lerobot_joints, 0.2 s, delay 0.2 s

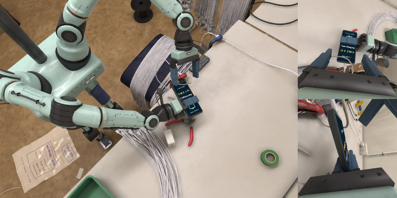R joints -22 78 11 61 88 25 -40, 487 322 76, 27 90 -34, 27 27 92, 13. L joints 43 19 15 100 29 41 112, 418 346 157, 44 -42 -79, -27 -90 33, 94. Torso joints 308. Camera 690 -8 986, -35 21 -91, 71 69 -12
{"right_j1.pos": -21.8, "right_j2.pos": 78.4, "right_j3.pos": 11.3, "right_j4.pos": 60.8, "right_j5.pos": 88.0, "right_j6.pos": 25.5, "right_j7.pos": -40.0, "right_grip.pos": 14, "left_j1.pos": 43.3, "left_j2.pos": 19.3, "left_j3.pos": 14.8, "left_j4.pos": 99.7, "left_j5.pos": 29.3, "left_j6.pos": 40.9, "left_j7.pos": 112.2, "left_grip.pos": 100, "t1.pos": 308.2}

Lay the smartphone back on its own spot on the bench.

{"right_j1.pos": -21.6, "right_j2.pos": 78.1, "right_j3.pos": 9.3, "right_j4.pos": 58.9, "right_j5.pos": 84.8, "right_j6.pos": 27.4, "right_j7.pos": -35.2, "right_grip.pos": 0, "left_j1.pos": 37.9, "left_j2.pos": 22.0, "left_j3.pos": 13.9, "left_j4.pos": 96.0, "left_j5.pos": 26.6, "left_j6.pos": 39.4, "left_j7.pos": 118.1, "left_grip.pos": 100, "t1.pos": 308.3}
